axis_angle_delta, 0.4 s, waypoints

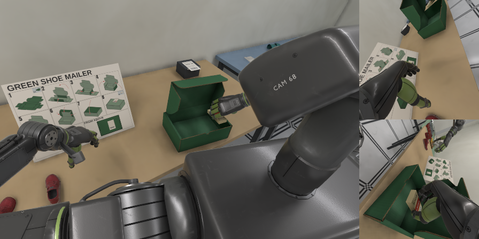R 535 -201 918, 55 9 -83, -16 99 0, 33, tips 15 19 124, 21 69 126, 4 67 125, -13 61 122, -28 63 109. L 418 348 918, 12 8 -99, -73 69 -4, 86, tips 15 4 125, 21 -98 125, 4 -97 125, -12 -98 122, -28 -97 106. Base. Camera -95 237 1516, 69 -29 -66, -28 -95 12

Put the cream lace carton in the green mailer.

right position: 2.7 7.1 -3.4; gripper: 1.9; thumb: 0.1 1.0 -0.2; index: 0.0 -0.9 -0.2; middle: 0.0 -0.1 0.0; ring: 0.0 0.0 0.0; little: 0.0 0.0 0.0
left position: -1.7 4.9 -1.2; rotation: 0.22 -0.27 -0.94 17.4; thumb: 0.0 0.0 0.0; index: 0.0 0.0 0.0; middle: 0.0 0.0 0.0; ring: 0.0 0.0 0.0; little: 0.0 -0.1 0.0
base: 0.0 0.0 0.0
